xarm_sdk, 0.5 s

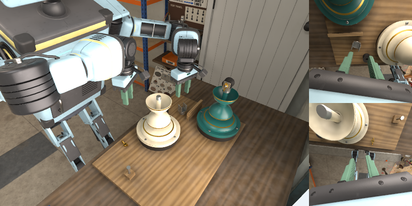R 315 59 1040, -1 0 -100, 33 -94 -1, 29. L 416 292 979, -1 0 -100, -27 -96 0, 41. Base. Camera 773 -351 1529, -48 60 -65, 78 62 -1
right.set_servo_cartesian([314.8, 58.7, 1040.0, -179.6, 0.5, 19.2])
right.set_gripper_position(227)
left.set_servo_cartesian([416.3, 291.8, 979.1, 179.8, 0.3, -15.8])
left.set_gripper_position(314)
base.move(0.0, 0.0, 0.0)

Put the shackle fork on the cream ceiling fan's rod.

right.set_servo_cartesian([266.6, 0.3, 978.6, -179.8, 0.1, 3.2])
left.set_servo_cartesian([416.1, 309.6, 928.6, 179.9, -0.1, -19.9])
left.set_gripper_position(379)
